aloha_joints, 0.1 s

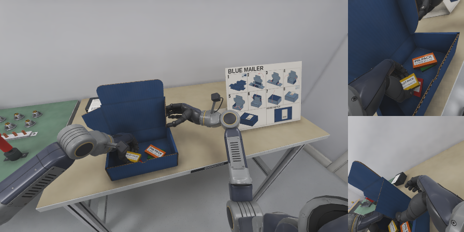R joints 24 32 -10 92 73 -74 32, 558 -110 998, 0 98 -21, 100 0 0, 76, tips 15 0 123, 21 90 125, 4 90 125, -12 91 122, -27 92 108. L joints 40 67 -76 104 59 -69 31, 493 47 888, -5 -16 -99, -86 50 -3, 35, tips 15 -18 124, 21 -68 126, 5 -68 125, -13 -69 122, -27 -64 109. Torso joints 489. Base. Camera 114 -22 1363, 76 -20 -62, -26 -97 0
[0.691, 1.171, -1.330, 1.811, 1.027, -1.212, 0.545, 0.36, 0.015, -0.018, 0.124, 0.021, -0.068, 0.126, 0.005, -0.068, 0.125, -0.013, -0.069, 0.122, -0.027, -0.064, 0.109, 0.411, 0.557, -0.176, 1.610, 1.275, -1.295, 0.553, 0.79, 0.015, 0.000, 0.123, 0.021, 0.090, 0.125, 0.004, 0.090, 0.125, -0.012, 0.091, 0.122, -0.027, 0.092, 0.108, 0.489, 0.000, 0.000, 0.000]

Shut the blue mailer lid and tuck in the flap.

[0.697, 1.154, -1.346, 1.808, 1.014, -1.199, 0.541, 0.20, 0.016, -0.038, 0.120, 0.020, -0.056, 0.123, 0.005, -0.062, 0.124, -0.012, -0.067, 0.121, -0.027, -0.064, 0.109, 0.343, 0.592, -0.198, 1.569, 1.234, -1.219, 0.580, 0.80, 0.015, -0.001, 0.123, 0.021, 0.090, 0.125, 0.004, 0.090, 0.125, -0.012, 0.090, 0.122, -0.027, 0.092, 0.108, 0.489, 0.000, 0.000, 0.000]
